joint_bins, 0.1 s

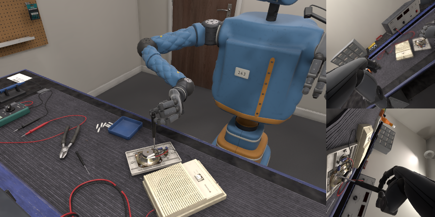R joints 87 43 -100 113 -23 -66 32, 654 -180 138, 88 -46 -12, 47 84 27, 0, tips 17 35 107, 25 56 109, 6 45 64, -14 43 56. L joints 115 51 -67 125 85 -104 71, 438 201 280, 0 0 -100, -100 0 0, 96, tips 17 13 122, 29 -106 123, 6 -107 125, -18 -107 121. Torso joints 327. Camera 1105 159 548, -69 -46 -55, -55 83 0

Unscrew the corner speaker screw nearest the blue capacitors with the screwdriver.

127 135 128 127 116 148 136 0 128 128 128 128 128 128 128 128 128 128 128 128 128 128 128 128 128 128 128 255 128 128 128 128 128 128 128 128 128 128 128 128 128
